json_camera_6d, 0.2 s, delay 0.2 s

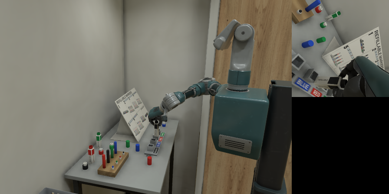R 63 164 1215, 16 72 68, -95 -8 31, 10, tips 15 29 124, 15 63 126, 6 45 63, -10 43 56, -22 41 51. Base. Camera 617, 1 -97 -26
{"arm": {"position": [0.063, 0.164, 1.215], "rotation": [-0.281, 0.689, -0.668, -0.946, -0.082, 0.313], "gripper": 0.010, "thumb": [0.015, 0.029, 0.124], "index": [0.015, 0.063, 0.126], "middle": [0.006, 0.045, 0.063], "ring": [-0.010, 0.043, 0.056], "little": [-0.022, 0.041, 0.051]}, "base": [0.000, 0.000, 0.000]}

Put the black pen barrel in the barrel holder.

{"arm": {"position": [0.033, 0.190, 1.146], "rotation": [-0.210, 0.702, -0.681, -0.969, -0.060, 0.238], "gripper": 0.000, "thumb": [0.016, 0.043, 0.120], "index": [0.017, 0.050, 0.122], "middle": [0.006, 0.045, 0.062], "ring": [-0.010, 0.043, 0.055], "little": [-0.021, 0.041, 0.052]}, "base": [0.000, 0.000, 0.000]}
